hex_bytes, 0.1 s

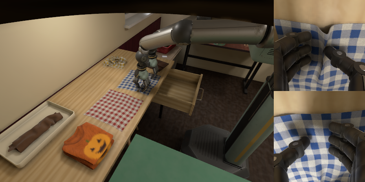R 105 648 975, 0 100 1, 90 0 -43, 30, tips 0 -25 145, 23 23 146, 0 23 146, -23 22 146. L 32 649 820, 0 100 0, -90 0 43, 20, tips 0 17 143, 23 -21 145, 0 -21 145, -23 -20 145. Base. Camera 1446, 0 64 77, 100 -1 0

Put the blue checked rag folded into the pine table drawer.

800800800800800800D258008317E78007E67F48007E77F48007F27F6800800800800800800E4C8008127FB800800800800800800800800800800800800
